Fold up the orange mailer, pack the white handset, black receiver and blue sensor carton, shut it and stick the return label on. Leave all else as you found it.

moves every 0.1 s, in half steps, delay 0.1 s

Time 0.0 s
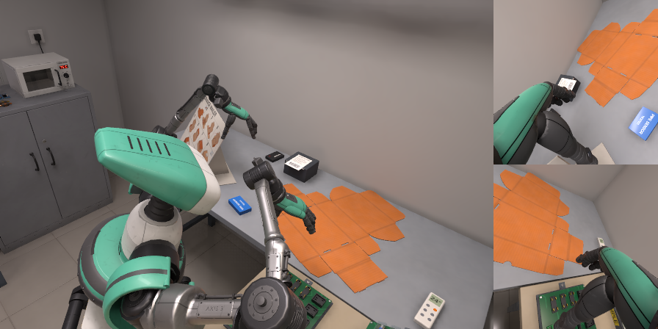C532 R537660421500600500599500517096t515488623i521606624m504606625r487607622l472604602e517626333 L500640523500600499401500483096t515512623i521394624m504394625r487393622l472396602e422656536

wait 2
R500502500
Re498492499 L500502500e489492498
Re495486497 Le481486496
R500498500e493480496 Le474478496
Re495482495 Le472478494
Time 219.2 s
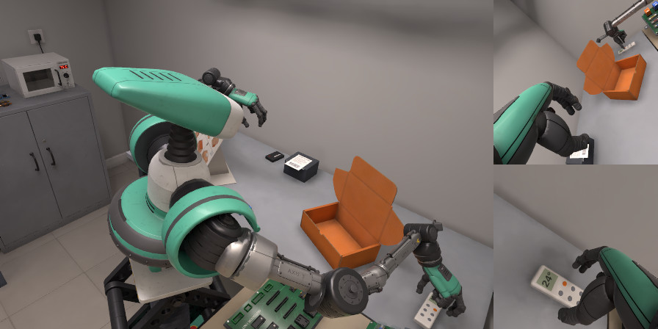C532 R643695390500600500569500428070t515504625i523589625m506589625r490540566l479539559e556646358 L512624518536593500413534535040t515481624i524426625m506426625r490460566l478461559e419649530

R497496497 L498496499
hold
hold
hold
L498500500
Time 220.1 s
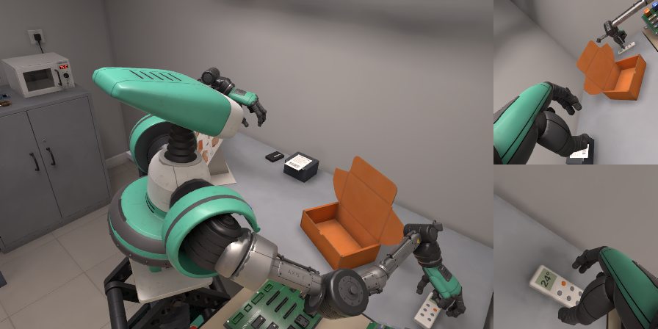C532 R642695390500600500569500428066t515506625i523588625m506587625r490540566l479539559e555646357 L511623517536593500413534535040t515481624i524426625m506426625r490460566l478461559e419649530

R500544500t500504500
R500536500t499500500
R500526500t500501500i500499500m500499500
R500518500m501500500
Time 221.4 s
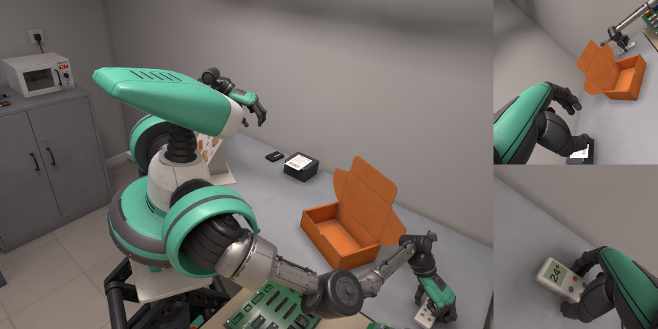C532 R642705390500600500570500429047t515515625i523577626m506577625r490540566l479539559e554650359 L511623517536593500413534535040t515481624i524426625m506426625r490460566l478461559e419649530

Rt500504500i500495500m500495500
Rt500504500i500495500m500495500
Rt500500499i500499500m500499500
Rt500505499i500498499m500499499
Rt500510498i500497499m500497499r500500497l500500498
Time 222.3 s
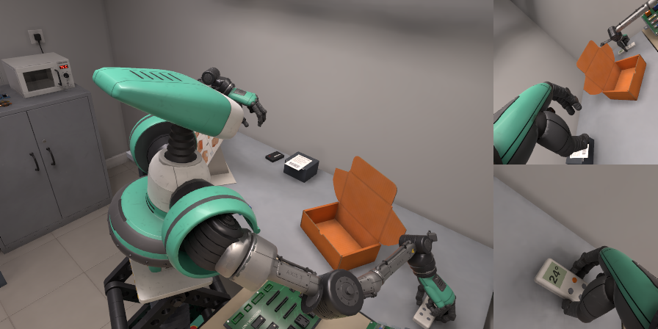C532 R642705390500600500570500429040t515518624i524573625m506573625r490540563l479539557e554650359 L511623517536593500413534535040t515481624i524426625m506426625r490460566l478461559e419649530

Rl500500498
Rr500500497l500500498
R500498500
R500472500r500501497l500501498e506486490
R500438500
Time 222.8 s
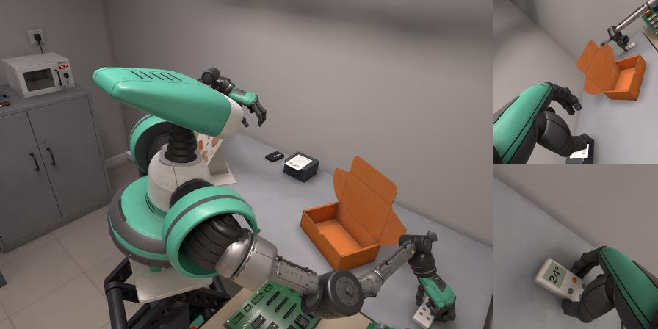C532 R643705390500600500570500429040t515518624i523573625m506573625r490540559l479540554e554650359 L511623517536593500413534535040t515481624i524426625m506426625r490460566l478461559e419649530

R500414500
R498412500r499501499l500501498
R498436500
hold
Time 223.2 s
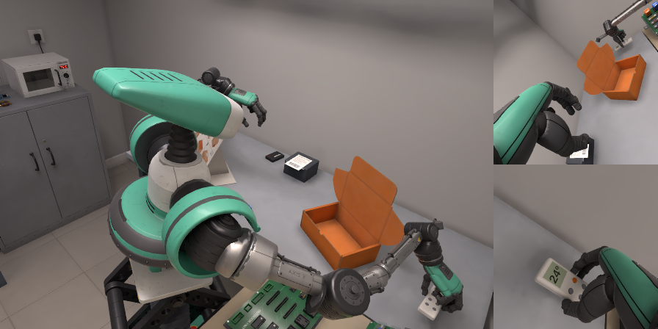C532 R643691390500600500570500429040t515518624i523573625m506573625r490541557l479541552e556645357 L511623517536593500413534535040t515481624i524426625m506426625r490460566l478461559e419649530

Ri500494499r500501499
hold
hold
R482488502500478500500
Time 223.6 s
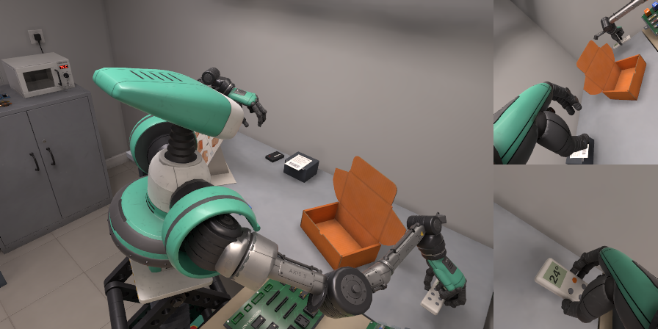C532 R642688390500600500570500429040t515518624i524573625m506573625r490542556l478542551e556644356 L512623517536593500413534535040t515481624i524426625m506426625r490460566l478461559e419649530

R466478504500454500500
R453472503500440498500
R452472505500440498500e474492414
R452474507500440500500e473484420
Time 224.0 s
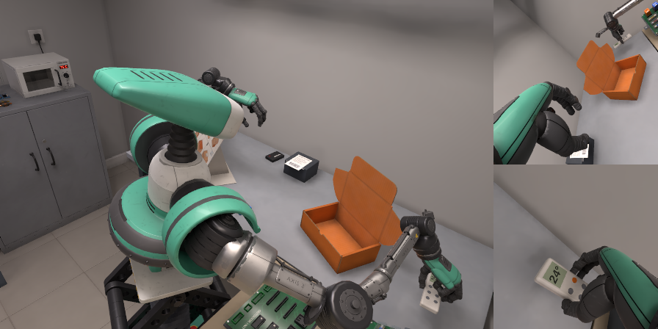C532 R637685391500600500585500448040t515518624i524573625m507573625r490542556l478542551e553645345 L512623517536593500413534535040t515481624i524426625m506426625r490460566l478461559e419649530

R453476509500440500500
R454478513500440502500
R452478515500440500500
R450480522502440500500
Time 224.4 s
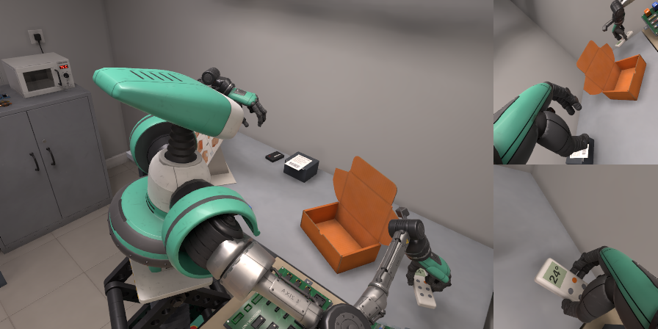C532 R628680393500600499599500486039t515518624i524573625m507573625r490542556l478542551e548642331 L512623517536593500413534535040t515481624i524426625m506426625r490460566l478461559e419649530

R449482526502440500500
R446484533500442502500
R446488539500442500500
R446490543500440500500
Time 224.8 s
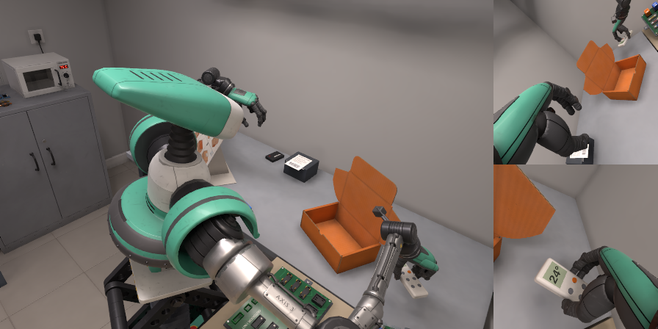C532 R617677398500600499596500527039t515518624i524573625m507573625r490542556l478542551e543639323 L511623517536593500413534535040t515481624i524426625m506426625r490460566l478461559e419649530

R446492543500440500500
R449492545500442502500
R449494547500442502500
R453494552502440500500e509500512
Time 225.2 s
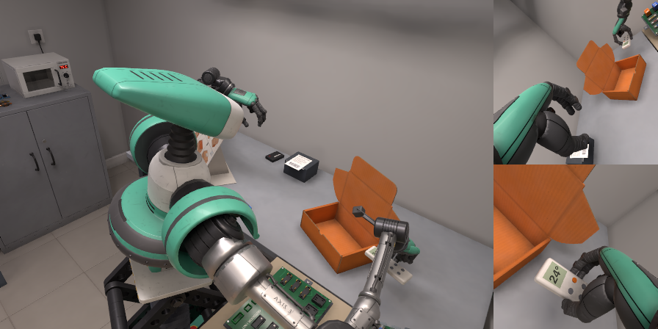C532 R607675406500600499578500563040t515518624i524573625m507573625r490542556l478542551e542638321 L511623517536593500413534535040t515481624i524426625m506426625r490460566l478461559e419649530

R454494560502440500500
R455496572500442500500
R456498584500442500500
R462500593500440500500
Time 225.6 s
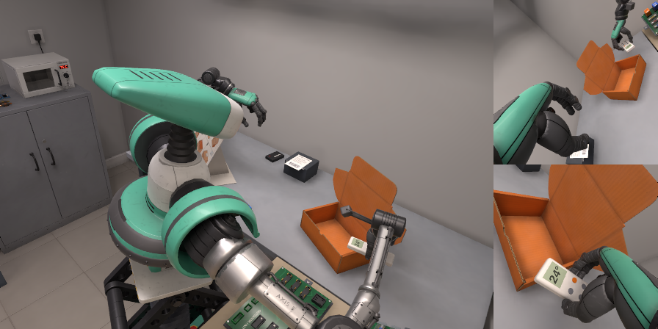C532 R597674418500600500546500589040t515518624i524573625m507573625r490542556l478542551e545639325 L511623517536593500413534535040t515481624i524426625m506426625r490460566l478461559e419649530

R465500596500440500500
R465500596500442500500
R467500594500442500500
R470502591500442500500
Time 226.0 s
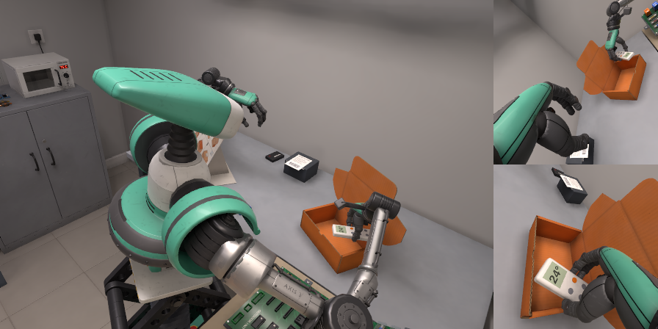C532 R590675437500600500507500600039t515518624i524573625m507573625r490542556l478542551e552644341 L512623517536593500413534535040t515481624i524426625m506426625r490460566l478461559e419649530

R474506590502444500500
R480518597502454500500
R484536598502468500500t502512499i499494499m499494498r500501499
R491570574500482498500e497510575
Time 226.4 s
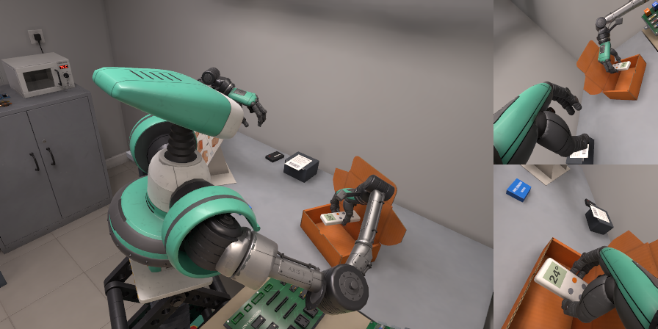C532 R585676455499600500470500595039t515518624i524573625m507573625r490542556l478542551e556646362 L511623517536593500413534535040t515481624i524426625m506426625r490460566l478461559e419649530

R499596539
R502596510
R502578500
R501556498
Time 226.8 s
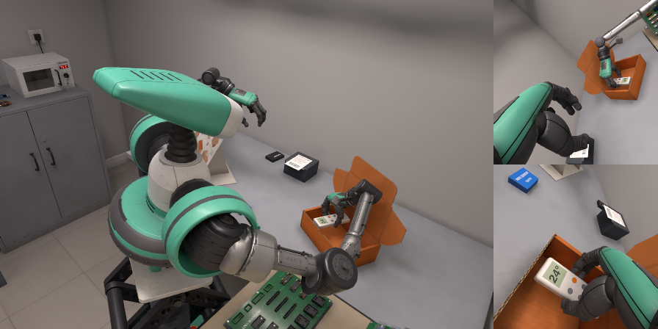C532 R584692466500600499462500592039t516518625i523573625m506572625r490543556l478542551e555649373 L511623518536593500413534535040t515481624i524426625m506426625r490460566l478461559e419649530

R502546500t499512498
R502536500
R500526500t499509499i500495500m500496499
R500514500t501503500i500499500m500498500
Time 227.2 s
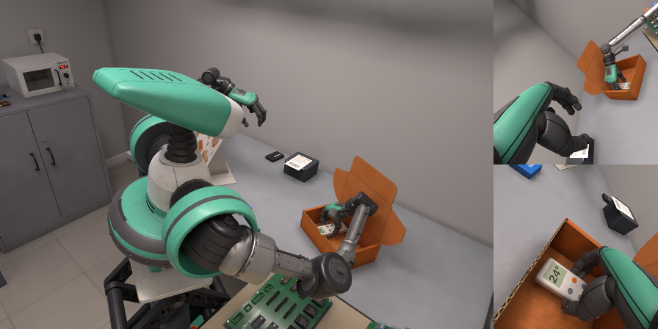C532 R584702466500600500462500593039t516518625i523573625m506572625r490543556l478542551e553653374 L511623518536593500413534535040t515481624i524426625m506426625r490460566l478461559e419649530

Rt501499500i500501500m500501500
Rt501499500i500502500m500501500
Rt501498500i500502500m500502500
R500498498t500498500i500502500m500502500
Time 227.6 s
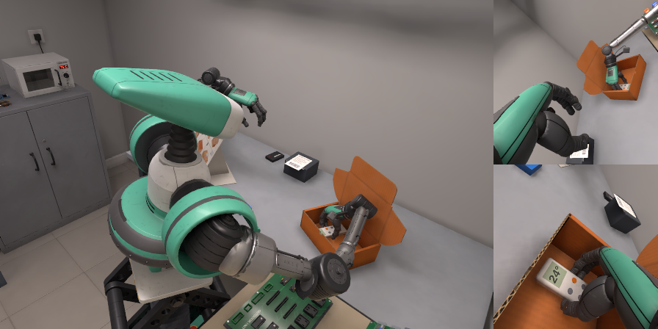C532 R584704466500600500462500593043t516516625i524574626m506574625r490543556l478542551e552654374 L511623517536593500413534535040t515481624i524426625m506426625r490460566l478461559e419649530

Rt500495500i500506500m500506500r500499501l500499501
Rt499494500i500508500m500508500r500499502l501498503
Rm500507500r500498506l501498505
Rt499498500m500506500r500499504
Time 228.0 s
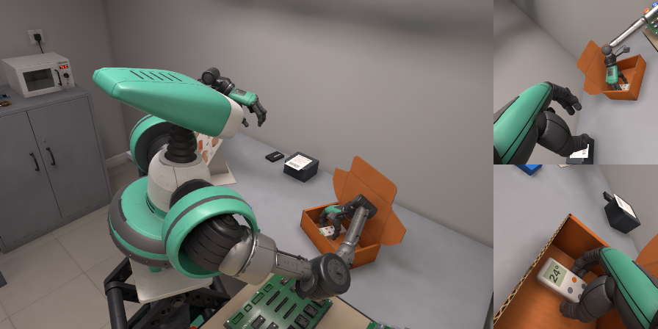C532 R584704466500600500462500593052t516512625i524580626m506579626r490542557l478541552e552654374 L511623517536593500413534535040t515481624i524426625m506426625r490460566l478461559e419649530

Rr500499503
Rr500498503l500500502
Rm501500500r500498503
Rm500499500r500499503l500500502
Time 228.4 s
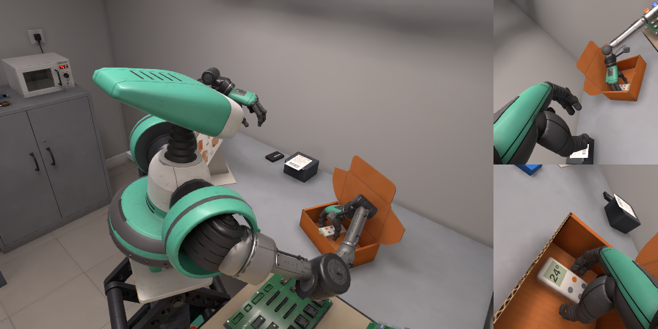C532 R584704466500600500462500593059t515510625i524583626m506584626r490540561l479539556e552654374 L511623517536593500413534535040t515481624i524426625m506426625r490460566l478461559e419649530

Rl500500502
hold
R500492500r500501501l500500502
R500456500r500501501
R500414498r500501501
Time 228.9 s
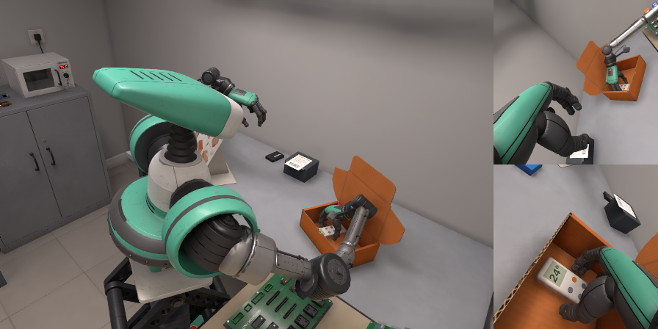C532 R584704466500600500462500593058t515510625i524583626m506584626r490539565l478539559e552654374 L511623517536593500413534535040t515481624i524426625m506426625r490460566l478461559e419649530

R497388497
R495388489500502500500t500497500i500504500m500503500r500500501e521458483
R484404459500510502500t500491500i500509500m500509500
R475426418500520500500t500490500i500510500m500510500
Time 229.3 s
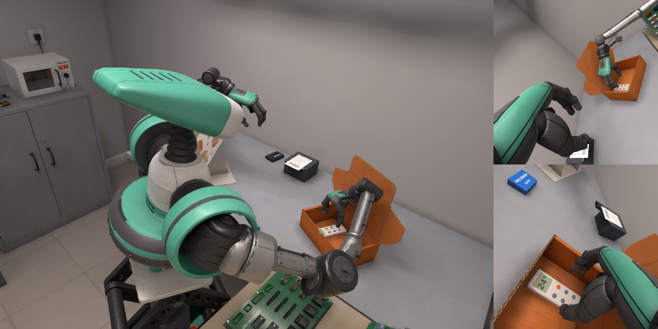C532 R584685465501600500463500593059t515510625i524584626m506584626r490540566l478539560e556648372 L511623517536593500413534535040t515481624i524426625m506426625r490460566l478461559e419649530

R479456386500528498500
R491474373499532496500
R500486369499532496500i500501500
R502490368501530496500m500501500
